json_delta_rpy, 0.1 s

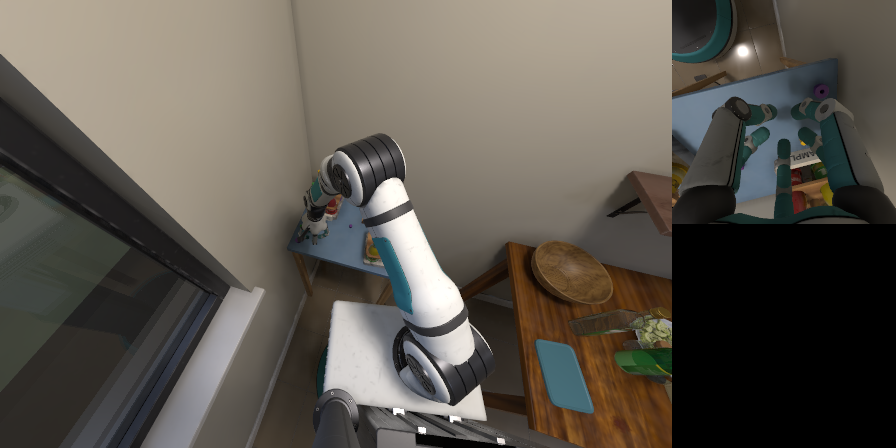R 501 345 104, 3 12 -99, 97 22 5, 38, tips 0 -27 146, 26 -8 146, 16 22 146, -16 22 146, -26 -9 146. Base. Camera 13 197 945, 55 6 -83, 10 -99 0

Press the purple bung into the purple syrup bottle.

{"arm": {"position": {"x": 3.1, "y": 18.6, "z": -9.2}, "rotation": {"roll": 1.0, "pitch": 0.1, "yaw": -1.7}}}
